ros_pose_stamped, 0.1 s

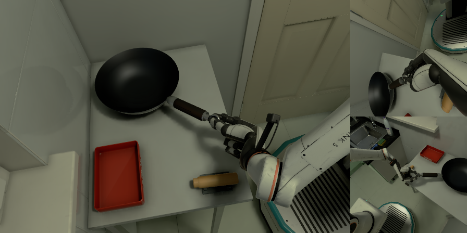R 555 -195 927, 47 -84 -28, -73 -19 -66, 0, tips 22 61 173, 35 73 177, 8 76 175, -14 58 82, -30 59 74. Base. Camera 753 179 1611, -12 -53 -84, -94 33 -8
pose: {position: {x: 0.5548, y: -0.1954, z: 0.9273}, orientation: {x: 0.495, y: -0.630, z: 0.591, w: 0.091}}
gripper: {position: 0.0000}
thumb: {thumb_x: 0.0224, thumb_y: 0.0605, thumb_z: 0.1732}
index: {index_x: 0.0345, index_y: 0.0729, index_z: 0.1769}
middle: {middle_x: 0.0081, middle_y: 0.0761, middle_z: 0.1750}
ring: {ring_x: -0.0140, ring_y: 0.0584, ring_z: 0.0821}
little: {little_x: -0.0305, little_y: 0.0588, little_z: 0.0744}
base: {forward: 0.0000, left: 0.0000, turn_left: 0.000}

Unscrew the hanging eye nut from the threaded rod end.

pose: {position: {x: 0.5557, y: -0.1955, z: 0.9292}, orientation: {x: 0.610, y: -0.509, z: 0.568, w: 0.217}}
thumb: {thumb_x: 0.0254, thumb_y: 0.0865, thumb_z: 0.1622}
index: {index_x: 0.0295, index_y: 0.0573, index_z: 0.1697}
middle: {middle_x: 0.0072, middle_y: 0.0651, middle_z: 0.1700}
ring: {ring_x: -0.0146, ring_y: 0.0588, ring_z: 0.0808}
little: {little_x: -0.0304, little_y: 0.0595, little_z: 0.0720}
base: {forward: 0.0000, left: 0.0001, turn_left: 0.000}
